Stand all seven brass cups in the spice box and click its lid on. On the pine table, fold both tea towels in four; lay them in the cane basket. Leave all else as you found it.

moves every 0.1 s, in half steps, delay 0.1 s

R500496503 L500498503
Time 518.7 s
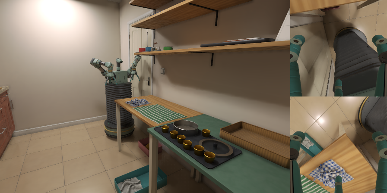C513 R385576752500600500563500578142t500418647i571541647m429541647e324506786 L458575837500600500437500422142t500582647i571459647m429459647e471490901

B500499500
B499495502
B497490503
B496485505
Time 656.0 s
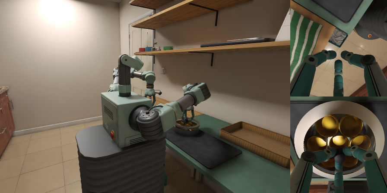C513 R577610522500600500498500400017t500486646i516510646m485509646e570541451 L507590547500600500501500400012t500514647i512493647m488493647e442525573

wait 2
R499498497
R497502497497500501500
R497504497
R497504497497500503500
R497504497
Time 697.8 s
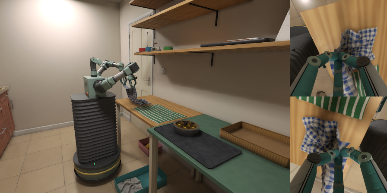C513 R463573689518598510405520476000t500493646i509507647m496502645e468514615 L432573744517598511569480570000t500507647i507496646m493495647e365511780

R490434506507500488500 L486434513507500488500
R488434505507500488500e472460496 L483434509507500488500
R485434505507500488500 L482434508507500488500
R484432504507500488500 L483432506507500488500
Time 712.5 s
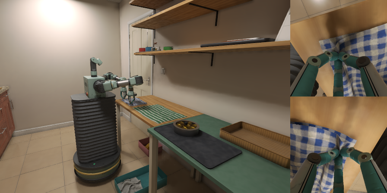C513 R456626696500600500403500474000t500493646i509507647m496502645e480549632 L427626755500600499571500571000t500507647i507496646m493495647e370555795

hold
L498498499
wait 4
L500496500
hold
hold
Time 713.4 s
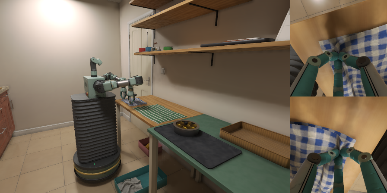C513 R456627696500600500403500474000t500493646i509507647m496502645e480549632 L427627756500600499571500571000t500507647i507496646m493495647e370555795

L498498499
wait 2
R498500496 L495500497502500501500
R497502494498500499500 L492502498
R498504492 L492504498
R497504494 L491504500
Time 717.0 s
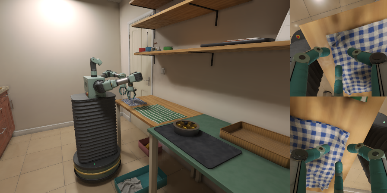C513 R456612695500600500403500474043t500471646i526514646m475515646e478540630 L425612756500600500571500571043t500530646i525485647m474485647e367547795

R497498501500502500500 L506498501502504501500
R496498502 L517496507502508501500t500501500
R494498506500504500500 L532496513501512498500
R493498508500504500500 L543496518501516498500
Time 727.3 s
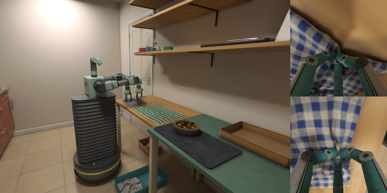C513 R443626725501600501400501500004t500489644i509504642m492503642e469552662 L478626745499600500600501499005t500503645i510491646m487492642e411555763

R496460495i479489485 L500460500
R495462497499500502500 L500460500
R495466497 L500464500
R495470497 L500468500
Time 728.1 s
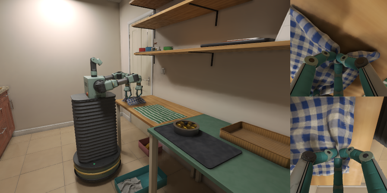C513 R443617725500600500400500500004t500488644i509504643m492503642e469546661 L478617745500600500600500500005t500503645i510491646m487492642e411549763

hold
R495490497 L500488500
R497482498 L499480502
R496472500 L497470501
R496464500497500501500 L497462501
R496454500t500518489 L497454501
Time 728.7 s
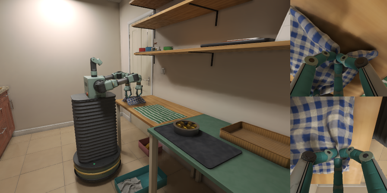C513 R443615725500600500400500501004t500488644i509504643m492503642e468544661 L478614745500600500600500500005t500503645i510491646m487492642e410547763

R495446501 L496446502
R495440501 L495440501501500498500
R495440501 L493440501
R495438501 L495438501
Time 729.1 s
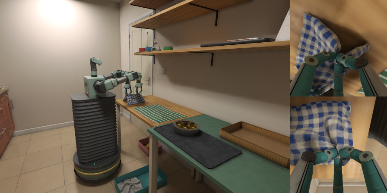C513 R443606726500600499400500500004t500489644i509504643m492503642e466538661 L478606746500600500600500500004t500503645i510492646m487492642e409541763

R495440501 L494440503
R494440503 L494438503
R495442501 L492440502
R494444503 L494442503
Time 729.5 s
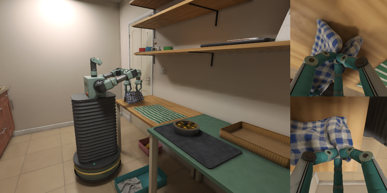C513 R443596727500600499400500500004t500489644i509504643m492503642e464531661 L477596747500600500600500500004t500503645i510492646m487492642e407535762

R495448501 L494446503
R495454501 L495454501
R495462501 L495460501
R496470500 L496470500
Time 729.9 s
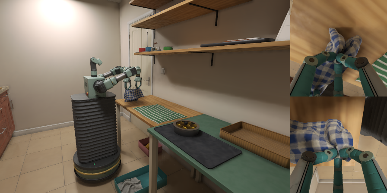C513 R442588728500600499400500500004t500489644i509504643m492503642e462526661 L476588747500600500600500500004t500503645i510492646m487492642e406530761

R496478500 L496478500
R498486499 L497486498
R498492499
hold
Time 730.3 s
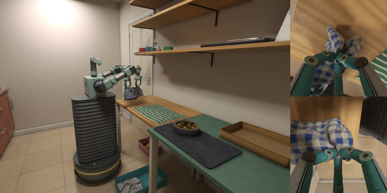C513 R442585728500600499400500500004t500489644i509504643m492503642e461525661 L476584748500600500600500500004t500503645i510492646m487492642e406529760

hold
hold
hold
hold
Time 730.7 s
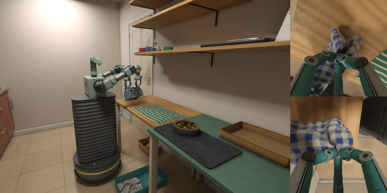C513 R442584728500600499400500500004t500489644i509504643m492503642e461525661 L476584748500600500600500500004t500503645i510492646m488492642e406529760

hold
hold
hold
hold
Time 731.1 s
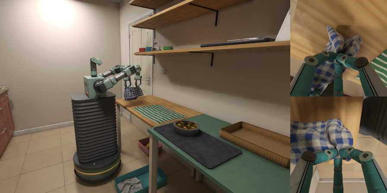C513 R442584728500600499400500500004t500489644i509504643m492503642e461525661 L476584747500600500600500500004t500503645i510492646m488492642e406529760

hold
hold
hold
hold
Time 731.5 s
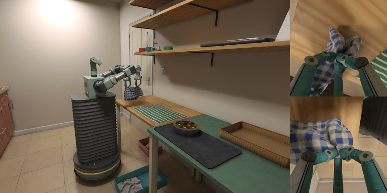C513 R442584728500600499400500500004t500489644i509504643m492503642e461525661 L476584747500600500600500500004t500503645i510492646m488492642e406529760

hold
hold
hold
hold
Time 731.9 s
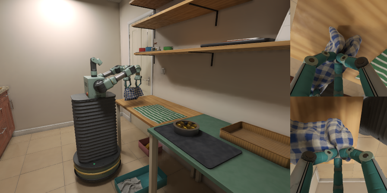C513 R442584728500600499400500500004t500489644i509504643m492503642e461525661 L476584748500600500600500500004t500503645i510492646m488492642e406529760

hold
hold
hold
hold
hold
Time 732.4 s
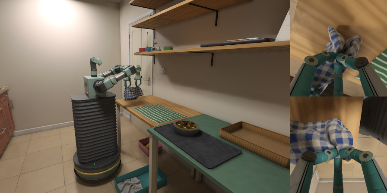C513 R442584728500600499400500500004t500489644i509504643m492503642e461525661 L476584748500600500600500500004t500503645i510492646m488492642e406529760

hold
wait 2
R499498497500496500500 L498496503501496498500
R502496497500490500500 L498496508499492497500
R507496495503484499500 L496496516499486497500
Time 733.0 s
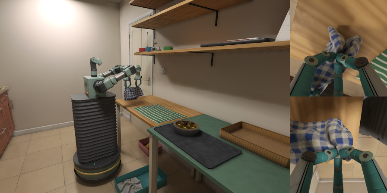C513 R442585728500600499400500499004t500489644i509504643m492503642e461525661 L476584748501600501600499501004t500503645i510492646m487492642e405529761

R510494494504478498500 L493496521499480497500
R515496495504472498500 L491496527501472498500
R519494495502466497500 L489496531501466498500
R523494497502462497500 L487494534502462497500
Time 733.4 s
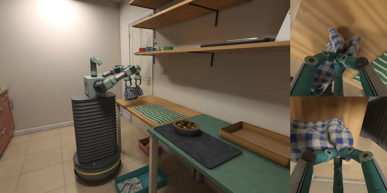C513 R444584728501600501401501485004t500489644i509504643m492503642e462524659 L475584752502600500599498514004t500503645i510492646m488492642e404529763

R524492498503462495500 L487492534502462497500
R524492498501462494500 L486492533500462496500
R526492499501462494500 L487492532500462496500
R528492500500462496500 L485492531500460496500
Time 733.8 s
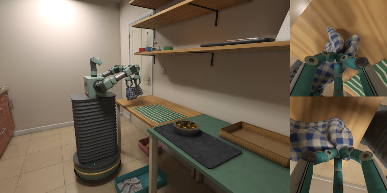C513 R449583728503600502407504463003t500489644i509504643m492503642e462523657 L473583758504600502593496536004t500503645i510492646m488492642e400529767

R530492501500462496500 L483492530500462496500
R529492502500462496500 L481492529500462496500
R530492503500462496500 L482492527501462494500
R529492505500462496500i479488485 L482492524501462494500
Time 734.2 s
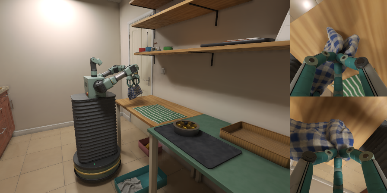C513 R454582729505600503418506443003t500489644i509504643m492503642e462522657 L471582764506600503582493557004t500503645i510491646m488492642e396529771

R531494506499462493500 L482494524500462496500
R530496508499462493500 L482496524499462495500
R532496509499460493500 L481496521499462495500
R533496512499462495500 L480496519499462495500
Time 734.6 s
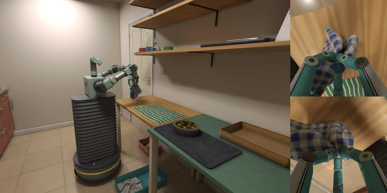C513 R460582730508600504434509426003t500489644i508504643m492503642e461522657 L468582769509600504567491574004t500503645i510491646m488492642e392529775

R532498513499462495500 L479498516499462495500
R532498513499462495500 L479498516499462495500
R532498513499462493500 L480498514499462495500
R532498516499462493500 L480498514499462495500
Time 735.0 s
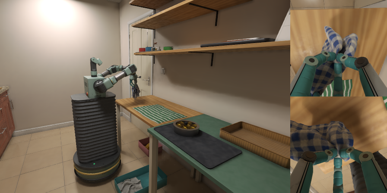C513 R465582733510599505450509414003t500489644i508504643m492503642e461523659 L465582772511599505550490586004t500503645i510491646m488492642e389530778

R531498518499462493500 L481496512497462494500
R532498521499462495500 L481496510497462494500
R530496520499462495500 L482496508497462494500t500479486
R529496519497464494500 L483498506499464495500
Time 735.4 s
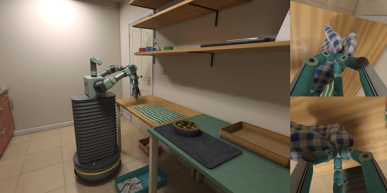C513 R471582737512599507475510404003t500489644i508504643m492503642e459524662 L462582775513599507526490596004t500503645i509491646m488492642e384531782

R525496517499468493500 L484498504498468496500
R521498516499474495500 L487498502498474496500
R518498513499478495500 L490496501498478496500
R513498510499484497500 L491496500499484497500
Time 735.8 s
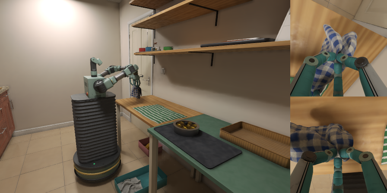C513 R476582741514599508493509401003t500489644i508504643m492503642e458525666 L459582776515599508507491599004t500503645i509491646m488492642e381531784

R509498505499488497500 L494496499499488497500
hold
R501498498
hold
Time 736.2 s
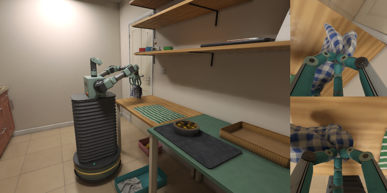C513 R478582742514599508500508400003t500489644i508505643m492503642e457526667 L459582776516598508500492600004t500503645i509491646m488491642e380531784

hold
hold
hold
hold
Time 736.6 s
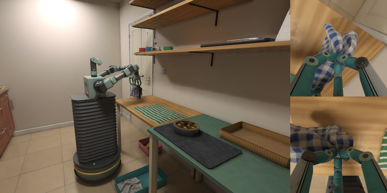C513 R478582742514599508500508400003t500489644i508504643m492503642e457526667 L459582776516598508500492600004t500503645i509491646m488492642e380531784

hold
hold
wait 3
R497502494 L496504495
R493508492 L492510493
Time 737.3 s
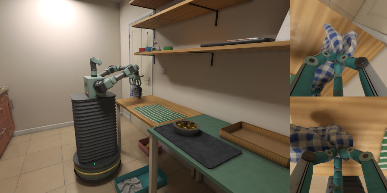C513 R478582742514599508500509400003t500489644i508504643m492503642e457526667 L458582776516598508500492600004t500503645i509491646m488492642e380531784

R490518490 L487518490502498501500
R486524488 L484524488
R479530484501498498500 L478530485
R474532481 L473532482
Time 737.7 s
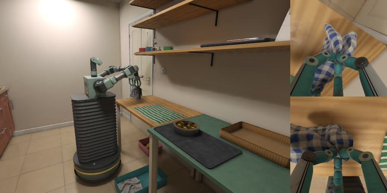C513 R476585741515599508500508400003t500489644i508504643m492503642e458527666 L457585775515598509500491600004t500503645i509491646m488492642e379533785

R466532478 L466532478
R464530475 L460530477
R458528473 L457528475
R457526471 L457524475
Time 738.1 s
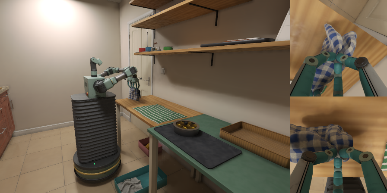C513 R471591739515598509501509400003t500489644i508504643m492503642e461528662 L452591772515598509500491600004t500503645i509491646m488492642e376536789

R458526473 L458526473499500502500
R459528474499500502500 L459528474
R462532474 L461530475
R462532474498500503500 L463532476499500502500
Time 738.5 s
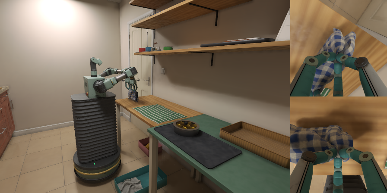C513 R463597734515598509501509400003t500489644i508504643m492503642e464529659 L444597768515599509500491600004t500503645i509491646m488491642e370540792

R463532476 L463532476498500503500
R463532476 L463532476
R463534476499500502500 L463534476498500503500
R466536476498500503500 L465534477
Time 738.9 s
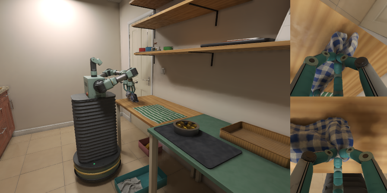C513 R457603730514599508501508400003t500489644i508504643m492503642e466532658 L437603764513599508500492600004t500503645i509491646m488491642e368544794

R466536476498500503500 L465534477498500503500
R467536477497500505500 L465536477
R465536477497500505500 L466536478497500505500
R466536478497500505500 L466536478496500507500
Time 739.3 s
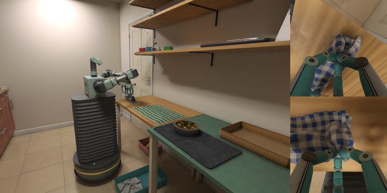C513 R451609727511599507501507400003t500489644i508504643m492503642e467535658 L431609760512599507500493600004t500503645i509491646m488492642e366547795

R466538478497500505500 L467536481496500507500
R468538479496500507500 L467538481496500507500
R468540479496500507500 L468540479498500508500
R470538480496500507500 L468538479498500508500
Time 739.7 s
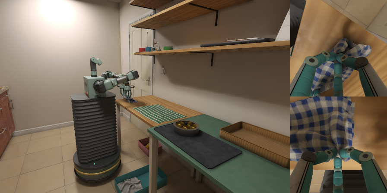C513 R445616723508600505500505400003t500489644i508504643m492503642e468540659 L425617757508600504500496600004t500503645i509491646m488491642e365552796

R471536481496500507500 L471536481496500507500
R475532483495500509500 L475532483496500507500
R478528485495500509500 L480528486496500507500
R484522488496500507500 L484522488496500507500
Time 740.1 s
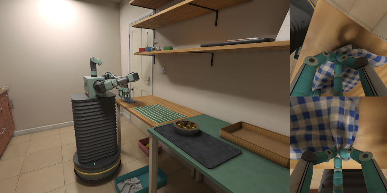C513 R440623721504600502500502400003t500489644i508504643m492503642e469545660 L421623754503600502500498600004t500503646i509491646m488492642e365555797

R488516489 L487516490497500505500
R492512491498500503500 L490512494498500503500
R494506494
R498502496 L497500498499498502500
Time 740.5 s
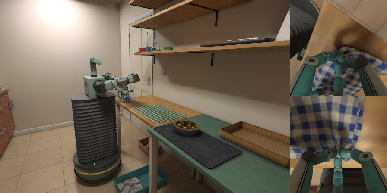C513 R438626719501600500500500400003t500489644i508504643m492502642e470547660 L419626753500600500501500600004t500503646i509491646m488492642e365557797

hold
hold
hold
hold
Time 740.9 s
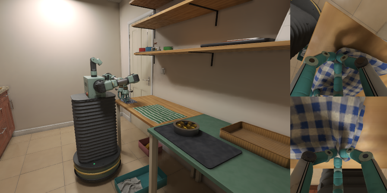C513 R438627719500600500500500400003t500489644i508504643m492503642e470547660 L418627753500600500500500600004t500503646i509491646m488492642e365557797

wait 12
Rt500515491i482490487m517492488 Lt500483488i476517481m514510492
Rt500502497i495498496m504500497 Lt500500496i491509492m503503499
Rt500487501i512507502m487509503 Lt500520501i510498499m490496504
Rt500481502i518511503m482513504 Lt500525501i517493500m486493504
Rt500480503i520512504m479513505 Lt500526502i520489502m484491505
Rt500490502i511507503m488507503 Lt500513501i512493502m491495503
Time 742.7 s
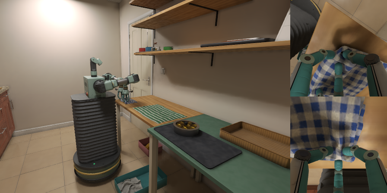C513 R438627719500600500500500400038t500472646i523513645m478513646e470547660 L418627753500600500500500600037t500527646i522487646m477487646e365557797

Rm496502501 Lt500504500m496498501
Rt500501500
Ri499499500 Li499500500
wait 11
R499484497 L499486497
R499470497 L499472497
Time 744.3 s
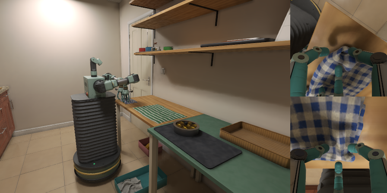C513 R438627719500600500500500400045t500469646i526515647m473515647e470547660 L418627753500600500500500600045t500531646i526484646m473485647e365557797

R499452497 L498452496
R499440497 L499438495
R503428495502498501500 L499428493
R513424489502494501500 L505422487
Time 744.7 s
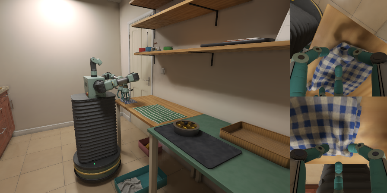C513 R438619719500600500500500400045t500469646i526515647m473515647e469541658 L418619753500600500500500600046t500531646i526484646m473485647e364552797

R534424476502492501500 L512424475500498500500
R559432462500490500500 L519430458500496500500
R574442455500486500500 L523444448502496501500
R580454453500484500500 L525454445502496501500
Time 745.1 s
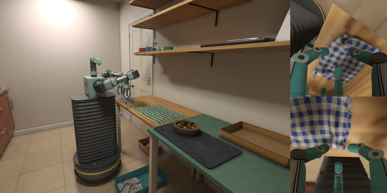C513 R445607715500600501505501400045t500469646i526515647m473515647e471533649 L421606749500600500498500600046t500531646i526484646m473485647e369545794

R581464454500482500500 L526466446500496500500
R580470456500482500500 L526470446500496500500
R582474457498482499500 L526474443500496500500
R584478458500482500500 L527476441500496500500
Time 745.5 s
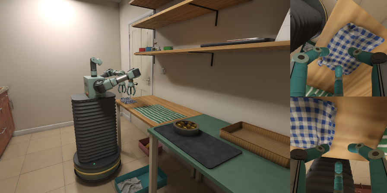C513 R459600708499600501516501401045t500469646i526515647m473515647e473530638 L425601740500600500496500600046t500531646i526484646m473485647e378542789

R582482462500484500500 L526482443500496500500
R574486464500486500500 L523486448500496500500
R563490469498488499500 L519490455
R552494477499488497500 L515492462
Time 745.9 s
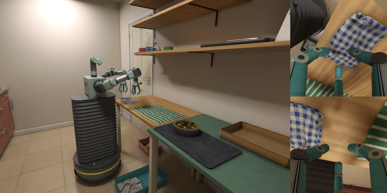C513 R473598701499600501525501403045t500469646i526515647m473515647e475529631 L430598730499600501493499600046t500531646i526484646m473485647e387540783

R540494482 L511496472499498497500
R529496486501494498500 L507498479
R517496491 L503498486500498500500
R507498495500498500500
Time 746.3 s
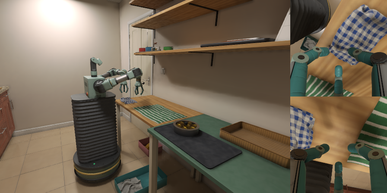C513 R480597698500600501530501405045t500469646i526515647m473515647e475529628 L432597725500600500492500600046t500531646i526484646m473485647e390540781

hold
hold
hold
hold
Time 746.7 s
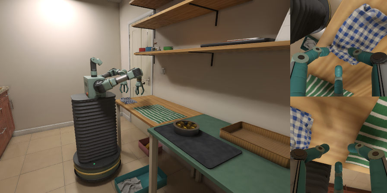C513 R481597698500600500530500405045t500469646i526515647m473515647e475530628 L432597725500600501492499600046t500531646i526484646m473485647e391540781

hold
R497496501
R496496502
hold
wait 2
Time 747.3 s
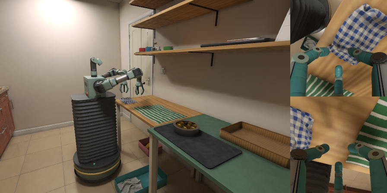C513 R481597699500600500530500405045t500469646i526515647m473515647e475529628 L432597725500600500492499600046t500531646i526484646m473485647e391540781

hold
B500500497
B501499488
B503497474
B505496460
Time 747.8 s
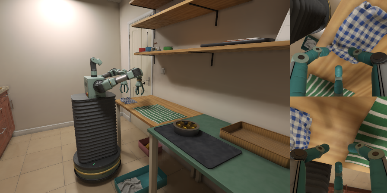C513 R483597694500600500527500404045t500469646i526515647m473515647e475529624 L435597722500600500496500600046t500531646i526484646m473485647e396540779

B506495448
L502498496 B506494439
B507493431
B507493426
